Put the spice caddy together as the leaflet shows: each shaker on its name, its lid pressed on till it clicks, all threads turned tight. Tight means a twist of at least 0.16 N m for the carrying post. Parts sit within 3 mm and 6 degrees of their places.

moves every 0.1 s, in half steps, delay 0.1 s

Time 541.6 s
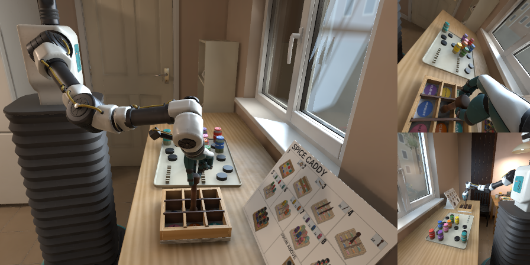C521 R502608422500600499536501593026t516526625i524566625m506567625r490540562l479540556e425558429

R497496501501578498500r500500497l500500498
R497496501499580497500
R497496501498578499500i499490497r500501497l500501498
R497496501500574500500
R497496501501572498500
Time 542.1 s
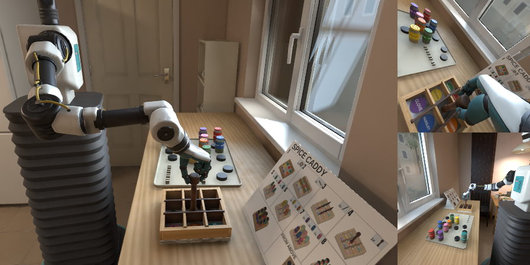C521 R502608422499600500587501549025t514527624i524566625m505568625r490541558l479541553e403557413

R497496501499572497500r499501499l500501498
R497496501498576499500
R497496501497584501500
R498496499497592501500t504519494m500489496r500502499
R496496499498600499500
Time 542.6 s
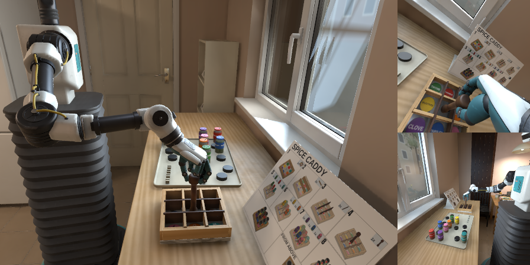C521 R502608422500600501597501474025t515527624i524566625m506569625r490542556l478542551e398567418

R496496499498606499500
R496496500497610501500
R496494500497610503500
R496494500497610503500
R496494500499610502500
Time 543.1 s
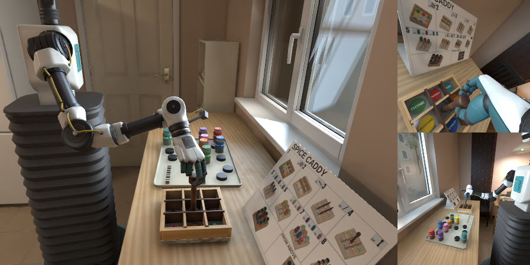C521 R502608422501600501544501410025t517527624i525567625m506568625r490543556l478542551e411582441

R493494502499610502500
R493494502497598501500t500511497i498493498m500494498
R493494502497570503500t500502500i500499500m500499500
R493494502499540502500t500498500i500502500m500502500
R493494502499518502500t500497500i500504500m500504500
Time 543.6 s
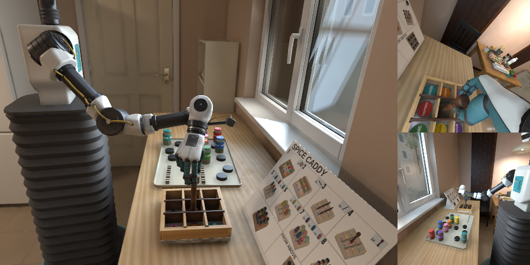C521 R502608422500600500466500406027t517525625i525568625m506568625r490543556l478542551e431575460

Rt499494500i500507500m500508500r500499501l500499501
Rt498494500i499506500m500505501r500499502
Rm500503500r500498506l500499504
Rt498499500i499501500r500499504l501499504
Rr500499506l501499506
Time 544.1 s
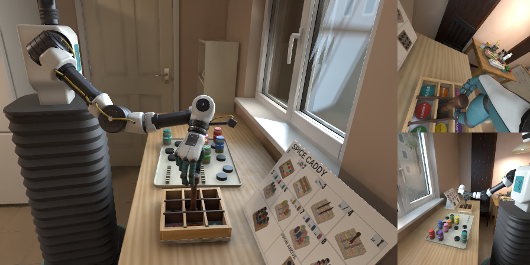C521 R502608422500600500462500407042t516518625i524575625m506575625r490541560l478540553e433574461

R499496502r500499505
R502496501l500499504
Rl500500502
Rr500500501
hold
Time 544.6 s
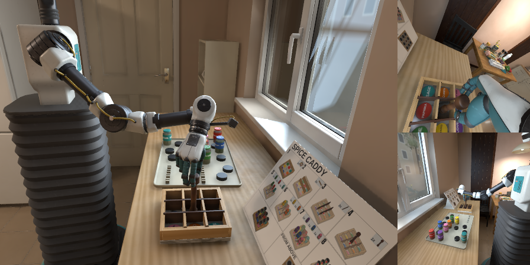C521 R503608422500600500462500407041t515519625i524575625m506575625r490540566l478539559e434573461

hold
R497496501500462500500
R497496501501422498500
R494496500500400500500
R496496500500394500500
R497496501500392500500
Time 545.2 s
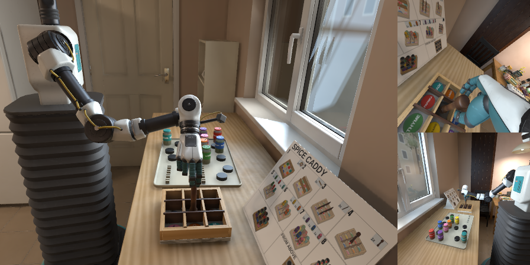C521 R503608422499600500516500401041t515519625i524575625m506575625r490540566l478539560e423581454

R499496502501392498500
R499496504503392499500
R499496504502392501500
R499496504502392501500
R499496502503394499500
